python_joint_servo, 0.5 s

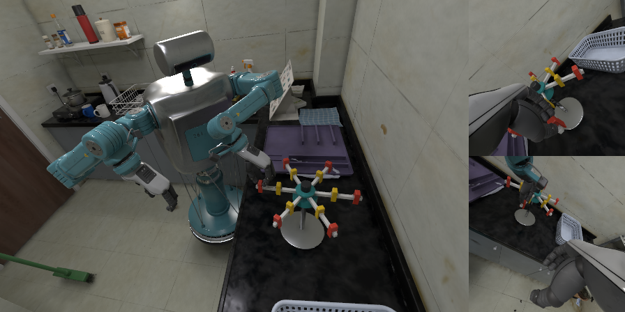R joints 101 61 -59 102 93 -97 13, 489 -309 312, -24 -9 -97, 84 47 -26, 52, tips 15 14 124, 21 80 125, 4 80 125. L joints 117 -3 -97 74 72 -101 113, 571 -17 248, 2 0 -100, -78 -62 -2, 14, tips 14 -32 125, 24 -61 125, 7 -61 125. Torso joints 225. Base. Camera 978 -307 766, -69 36 -62, 55 82 -14
right.servo_j([1.759, 1.073, -1.037, 1.777, 1.629, -1.699, 0.221])
right.gripper.move(0.052)
right.move_thumb(0.015, 0.014, 0.124)
right.move_index(0.021, 0.080, 0.125)
right.move_middle(0.004, 0.080, 0.125)
left.servo_j([2.036, -0.060, -1.700, 1.297, 1.250, -1.766, 1.967])
left.gripper.move(0.014)
left.move_thumb(0.014, -0.032, 0.125)
left.move_index(0.024, -0.061, 0.125)
left.move_middle(0.007, -0.061, 0.125)
torso.move(0.225)
base.move(0.000, 0.000, 0.000)

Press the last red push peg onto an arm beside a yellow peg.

right.servo_j([1.758, 1.073, -1.037, 1.778, 1.629, -1.699, 0.222])
left.servo_j([2.092, -0.060, -1.650, 1.270, 1.279, -1.814, 1.916])
left.gripper.move(0.029)
left.move_thumb(0.015, -0.022, 0.125)
left.move_index(0.024, -0.071, 0.125)
left.move_middle(0.006, -0.071, 0.125)
